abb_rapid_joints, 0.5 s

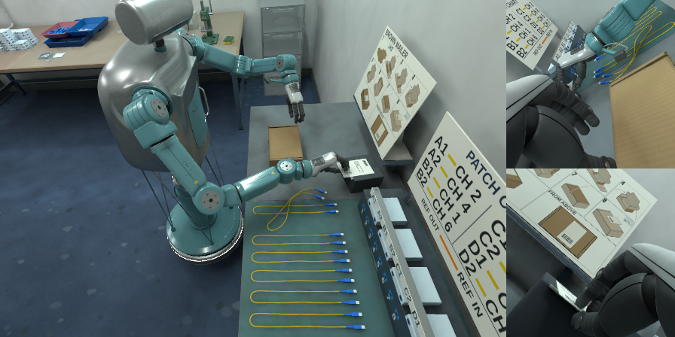R joints 35 27 -40 82 -45 -20 83, 675 -185 881, 75 13 -65, 64 11 76, 4, tips 15 35 124, 21 54 125, 4 55 125. L joints 55 28 -43 96 72 -69 -25, 521 63 935, 6 -16 -98, -34 92 -17, 40, tips 15 -19 125, 21 -74 125, 4 -75 125. Torso joints 293. Base. Camera 416 -858 1621, -7 68 -73, 100 2 -7
T_ROB_R: MoveAbsJ [35.3,26.9,-39.8,81.9,-44.9,-20.4,83.0], vmax, fine, tool0;
T_ROB_R: g_MoveTo 4.4;
T_ROB_R: Set_thumb [14.9,34.9,124.0];
T_ROB_R: Set_index [21.3,53.7,124.9];
T_ROB_R: Set_middle [4.1,55.0,124.9];
T_ROB_L: MoveAbsJ [55.1,28.4,-43.5,96.3,72.3,-69.0,-24.5], vmax, fine, tool0;
T_ROB_L: g_MoveTo 39.9;
T_ROB_L: Set_thumb [14.8,-19.5,124.8];
T_ROB_L: Set_index [21.0,-74.0,125.2];
T_ROB_L: Set_middle [3.7,-74.8,125.2];
Set_torso [293.3];
Set_base [0.0,0.0,0.0];

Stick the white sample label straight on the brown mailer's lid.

T_ROB_R: MoveAbsJ [37.8,33.6,-44.3,91.7,-33.1,-27.6,77.4], vmax, fine, tool0;
T_ROB_R: g_MoveTo 0.0;
T_ROB_R: Set_thumb [15.7,38.6,122.9];
T_ROB_R: Set_index [21.2,52.0,124.3];
T_ROB_R: Set_middle [4.1,53.2,124.4];
T_ROB_L: MoveAbsJ [55.1,28.4,-43.5,96.4,72.3,-69.1,-24.5], vmax, fine, tool0;
T_ROB_L: g_MoveTo 40.0;
T_ROB_L: Set_thumb [14.9,-19.3,124.8];
T_ROB_L: Set_index [20.9,-73.6,126.0];
T_ROB_L: Set_middle [3.3,-75.4,125.2];
Set_base [0.1,-0.1,0.0];
